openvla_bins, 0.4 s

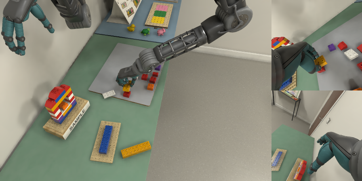R -288 -148 550, 0 64 77, -47 68 -57, 96, tips 15 -12 123, 21 106 124, 4 106 125, -13 107 122. L -43 -32 970, 0 65 76, 98 16 -13, 25, tips 15 -27 124, 23 -67 126, 6 -67 125, -10 -43 55. Base. Camera 800, 0 -64 -77

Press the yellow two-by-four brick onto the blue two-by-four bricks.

128 128 128 128 128 128 255 128 128 128 128 128 128 128 128 128 128 128 128 104 181 80 127 124 124 27 128 128 128 128 128 128 128 128 128 128 128 128 128 128 128
